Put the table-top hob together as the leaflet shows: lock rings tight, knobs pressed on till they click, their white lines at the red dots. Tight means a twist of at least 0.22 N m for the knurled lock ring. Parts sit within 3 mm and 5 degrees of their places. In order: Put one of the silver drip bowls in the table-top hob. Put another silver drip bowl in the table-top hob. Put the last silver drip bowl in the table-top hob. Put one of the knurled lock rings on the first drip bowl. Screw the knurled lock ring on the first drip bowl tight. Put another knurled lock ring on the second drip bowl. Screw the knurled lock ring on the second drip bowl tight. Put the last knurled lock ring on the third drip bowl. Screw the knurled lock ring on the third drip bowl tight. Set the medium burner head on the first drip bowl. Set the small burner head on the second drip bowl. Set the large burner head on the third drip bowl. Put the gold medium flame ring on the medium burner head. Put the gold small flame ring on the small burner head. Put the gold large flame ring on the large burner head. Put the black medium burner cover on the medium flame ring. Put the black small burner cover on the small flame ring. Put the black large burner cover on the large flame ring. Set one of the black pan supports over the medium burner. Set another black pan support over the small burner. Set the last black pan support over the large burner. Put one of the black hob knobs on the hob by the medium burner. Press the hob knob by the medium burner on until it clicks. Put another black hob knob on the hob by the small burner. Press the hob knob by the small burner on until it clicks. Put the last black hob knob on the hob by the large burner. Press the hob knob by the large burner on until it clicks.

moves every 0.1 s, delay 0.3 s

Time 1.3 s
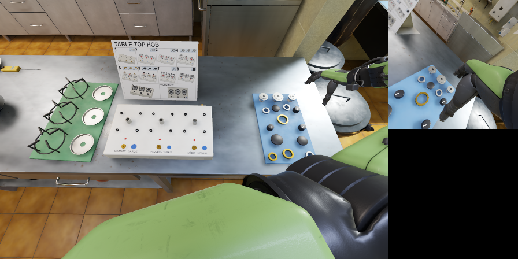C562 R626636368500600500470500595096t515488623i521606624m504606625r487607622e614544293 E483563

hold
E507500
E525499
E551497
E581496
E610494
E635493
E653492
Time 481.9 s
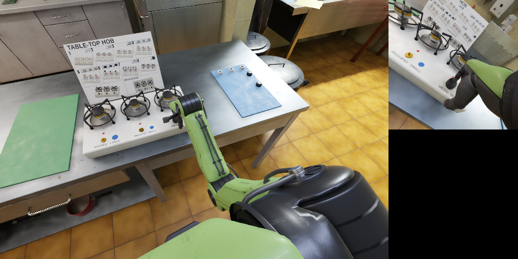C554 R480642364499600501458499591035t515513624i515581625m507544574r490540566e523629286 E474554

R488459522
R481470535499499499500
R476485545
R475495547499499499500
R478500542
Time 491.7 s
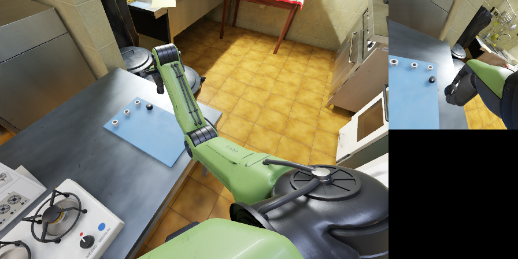C554 R460619390500600500452500588016t515524624i515567625m507545563r490543555e505605313 E474554

B493500513
B488500523
R499498498500499500500 B483500532
B478499541
R499499499 B473499549
B470499555
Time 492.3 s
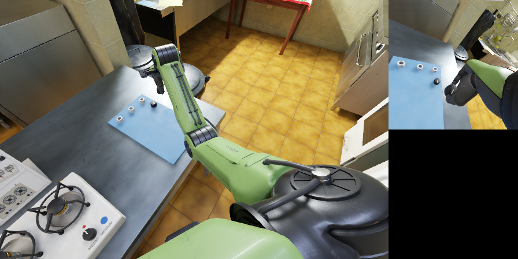C554 R460619390500600500452500587016t515524624i515567625m507545563r490543555e505605313 E474554

B466498562
R500499499 B463498569
B460497573
B458497577
B457497580
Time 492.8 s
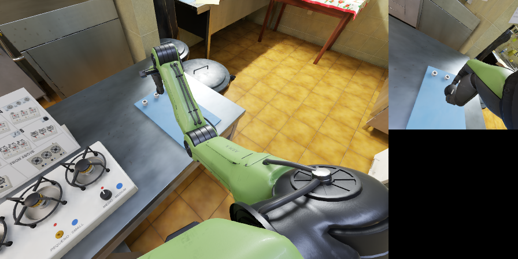C554 R460619390500600500451500587016t515524624i515567625m507545563r490543555e505605313 E474554

B455496582
R500500500 B455496583
B454496582
B455496580
B456496579
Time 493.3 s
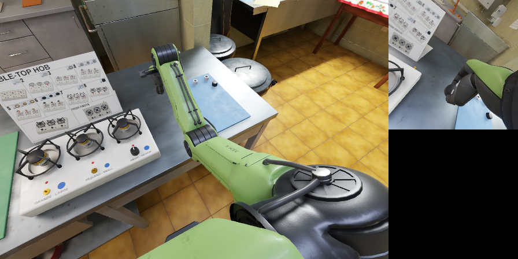C554 R460619390500600500451500587016t515524624i515567625m507545563r490543555e505605313 E474554

B459497575
B461497571
B463497567
R500500500 B466497561
B470498553
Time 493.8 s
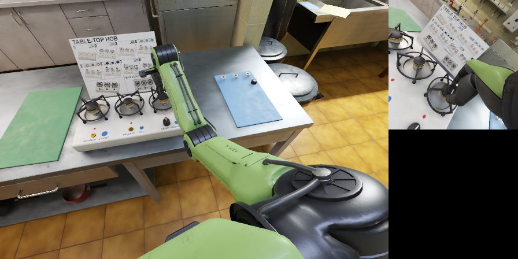C554 R460619390500600500451500587016t515524624i515567625m507545563r490543555e505605313 E474554

R501500500 B474498545
B479499538
B484499530
R500501501 B488499522
R500501501 B493499514
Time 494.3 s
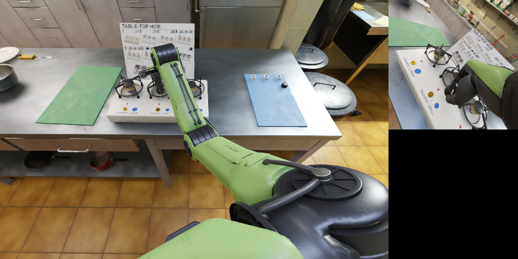C554 R460619390500600500451500587016t515524624i515567625m507545563r490543555e505605313 E474554

R501500501t501521494
hold
hold
R500500500500500500500
hold
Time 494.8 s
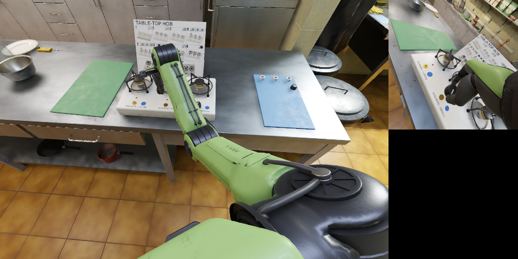C554 R460619390500600500451500587016t515524624i515567625m507545563r490543555e505605313 E474554

hold
R500500500
hold
hold
hold
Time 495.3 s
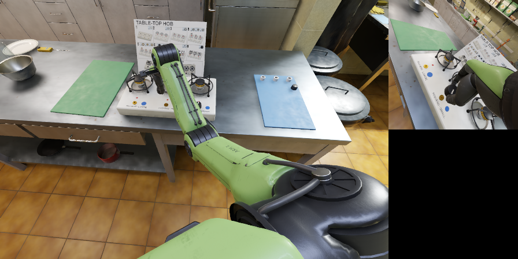C554 R460619390500600500451500587016t515524624i515567625m507545563r490543555e505605313 E474554

R501509506500502500500 B500500500
R503519513500503500500
R503531515500503500500
R502537513500503500500
R502537508
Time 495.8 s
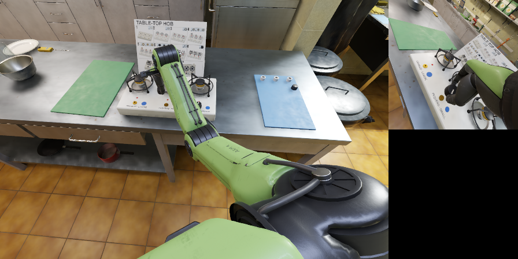C554 R461623393500600500453500588016t515524624i515567625m507545563r490543555e506605314 E474554

R501530503
R500517500
hold
R500500500
hold
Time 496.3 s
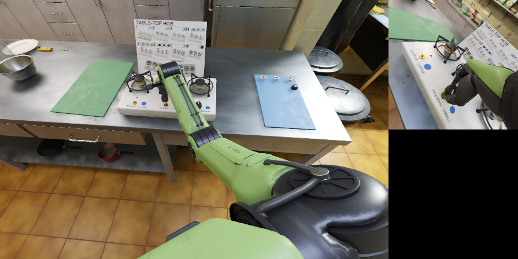C554 R462639396500600500455500590016t515524624i515567625m507545563r490543555e508607313 E474554

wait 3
R500501500
R500503500
R500505500
R500505500
R500505500
R500505500
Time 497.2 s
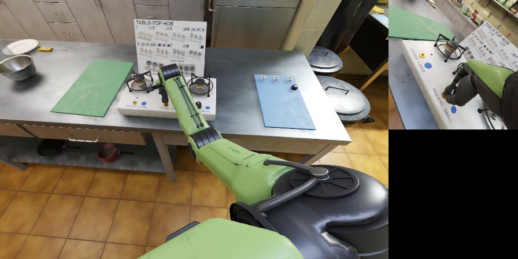C554 R462640396500600500455500590016t515524624i515567625m507545563r490543555e508607312 E474554

R500505500
R500504500
R500504500
R500505500
R500505500
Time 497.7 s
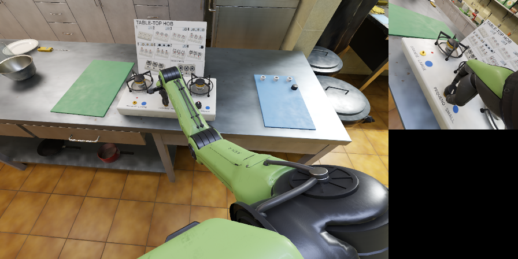C554 R462643396500600500455500590016t515524624i515567625m507545563r490543555e508607312 E474554

R500500500
hold
hold
hold
hold
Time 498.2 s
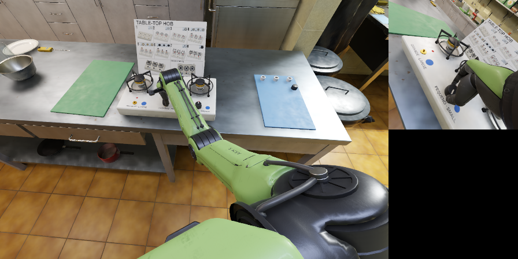C554 R462644396500600500456500590016t515524624i515566625m507545563r490543555e508608312 E474554

hold
R500499500
R500492500500501501500
R500487500
R500489500
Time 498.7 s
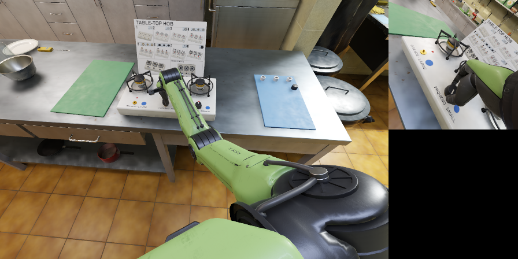C554 R462644396500600500456500590016t515524624i515566625m507545563r490543555e508608312 E474554

hold
hold
hold
R500499499
R500497499
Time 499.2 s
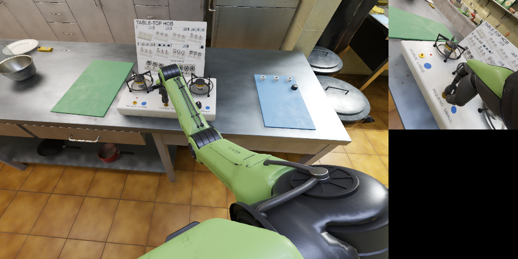C554 R462640396499600500456500590016t515524624i515566625m507545563r490543555e508607312 E474554

hold
R499499500
hold
hold
hold
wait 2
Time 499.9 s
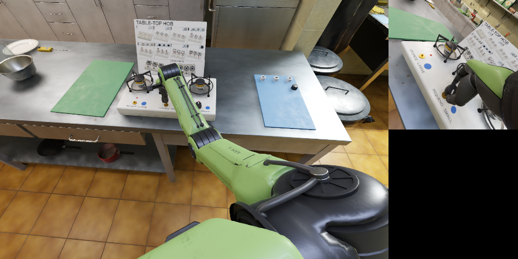C554 R461639396499600500456500590016t515524624i515566625m507545563r490543555e508607312 E474554

R500501500
R500503500
R501505499500499499500
R501505499
R500505500
R500505500
R500505500
R500505500
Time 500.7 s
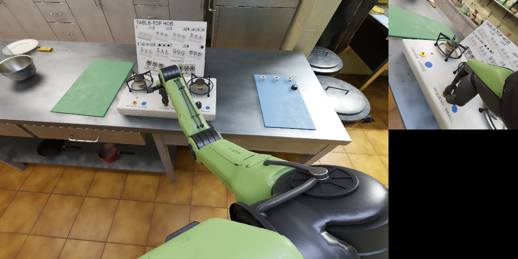C554 R462642396500600500456500590016t515524624i515566625m507545563r490543555e508607312 E474554

R500504500
R500504500
R500505500
R500505500
R500504500
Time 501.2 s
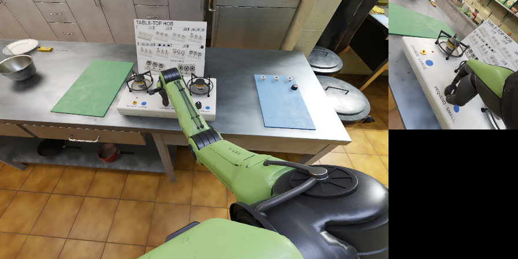C554 R462644396500600500456500590016t515524624i515566625m507545563r490543555e508608312 E474554

hold
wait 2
Rt501511498i502490498
Rt500499500i500499500
Rt500498500i500501500
Rt500497500i500502500
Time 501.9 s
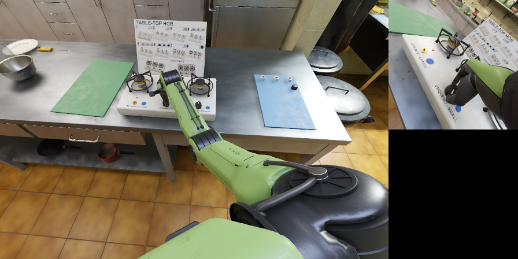C554 R462646396500600500456500590016t515524624i515567625m507545563r490543555e508608311 E474554

Rt500497500i500504500
Rt500493500i500509500m500499503r500499503
Rt500492500i500511500m500499506r500499505
Rm500500506r500499506
Rm500500506r500499506
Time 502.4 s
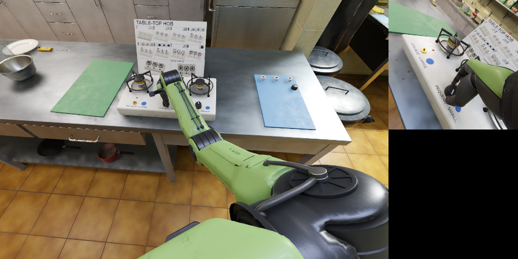C554 R462646396500600500456500590023t515520624i515571626m507545563r490543555e508608311 E474554

Rm499500506r500499505
Rr500499504
hold
Rm500500501
hold
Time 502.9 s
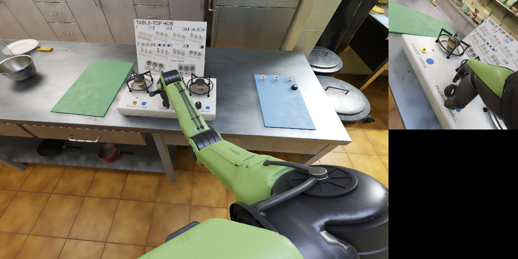C554 R462646396500600500456500590034t515513624i515580626m506543573r490541564e508608311 E474554

hold
R507500499500502500500
R514500499500504500500
R517501498500504500500
R515500496500504500500
R513500492
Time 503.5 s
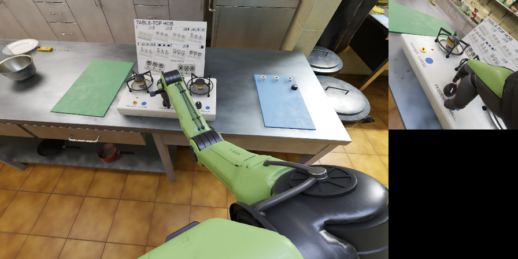C554 R465646396500600500458500591034t515513624i515581626m506543574r490540566e510609311 E474554

R510500489500502500500
R504500491500500500500
R498500495
R494500501499498500500
R493500505
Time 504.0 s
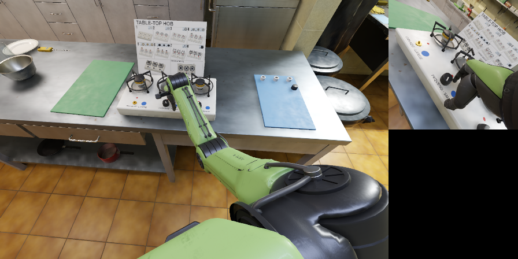C554 R470646392500600500462500592034t515513624i515581626m506543574r490540566e514614307 E474554

R491500506500498500500
R491500504500498500500i500500499
R491500502500498500500
R490500500500497500500
R490500498500497500500i501499500
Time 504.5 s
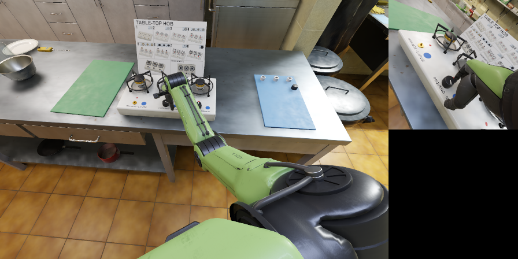C554 R467646394500600500459500591035t515513624i515581626m506543574r490540566e512612309 E474554

R491500496500497500500
R493499495
R494499494500498500500
R494500497500498500500
R495501501
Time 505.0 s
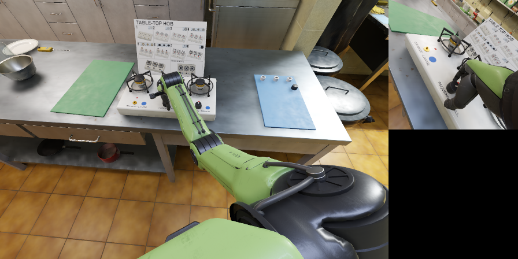C554 R462646393500600500455501589035t515513624i515581625m506543574r490540566e509611309 E474554

R503500509500502500500
R510500513500504500500
R509499510500504500500
Ri499500500
R501500500
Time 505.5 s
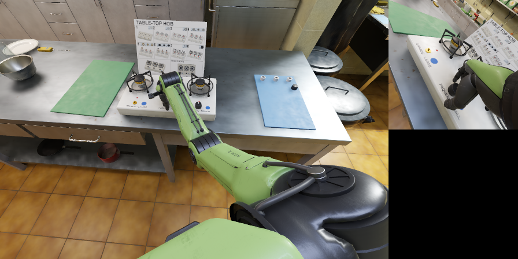C554 R463646395500600499456501590034t515513624i516580625m506543574r490540566e509609311 E474554

hold
hold
hold
R502500496
R502500492
R501500493500499500500
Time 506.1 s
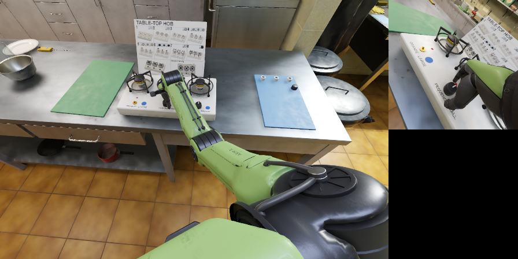C554 R463646396500600499457501590034t515513624i515580625m506543574r490540566e509609311 E474554

R498500497
R497500502
R497500504
R498500503
R499500501
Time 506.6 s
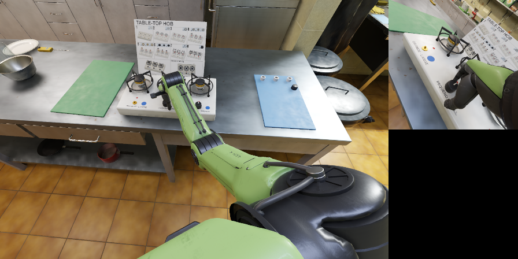C554 R464646394500600500456500590035t515513624i515581625m506543574r490540566e509610310 E474554

hold
hold
hold
R499493502
R499486502
R502485495
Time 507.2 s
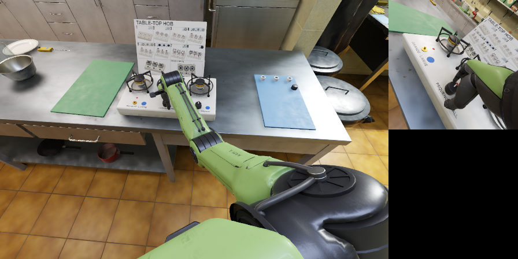C554 R463646395500600499456501590034t515513624i515581625m506543574r490540566e509609310 E474554

R506491486
R507497484
R506500486
R503501492
hold
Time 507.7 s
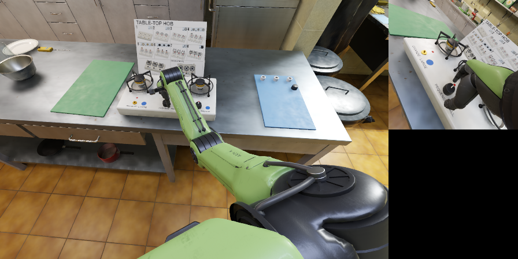C554 R464641392500600500456500590034t515513624i515581625m506543574r490540566e510612308 E474554

R499500500
hold
hold
hold
R500501500
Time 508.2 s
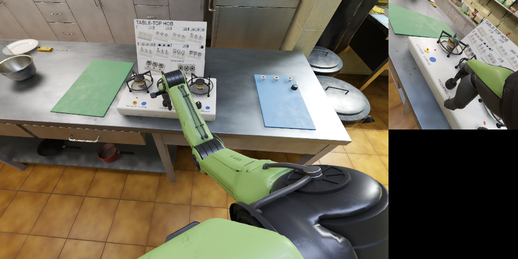C554 R465641389500600499456501590034t515513624i515581625m506543574r490540566e511614307 E474554

R500503500
R500504500
R500505500
R500506500
R500508500i501500501
hold
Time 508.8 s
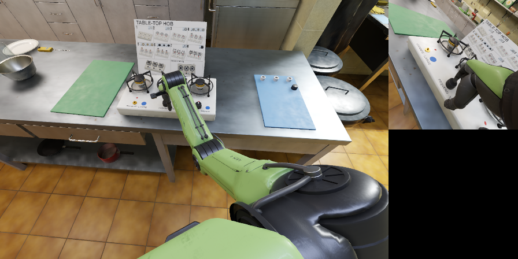C554 R465642389500600500456500590034t515513624i514581625m506543574r490540566e511614307 E474554

R501508499
hold
hold
R500497499i500502500
R500484500
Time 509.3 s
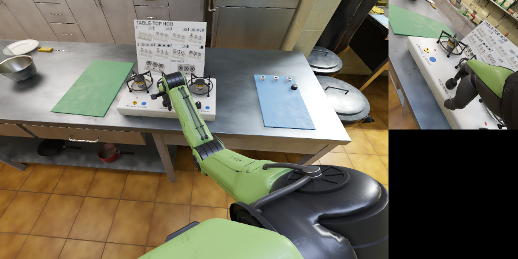C554 R465642390499600501456498590034t515513624i515580625m506543574r490540566e511614307 E474554

R499466502
R498456502499499499500i500499500
R497458504
R495467507
R496482506499500500500
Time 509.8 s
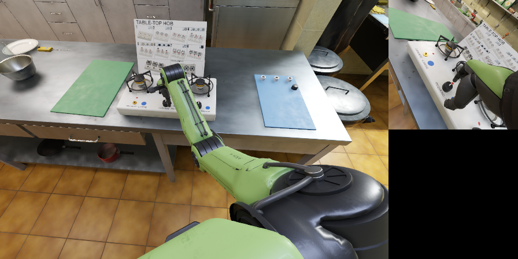C554 R465630389500600500456501590035t515513624i515581626m506543574r490540566e509610310 E474554

hold
R500500500
hold
B500500499
B500500492
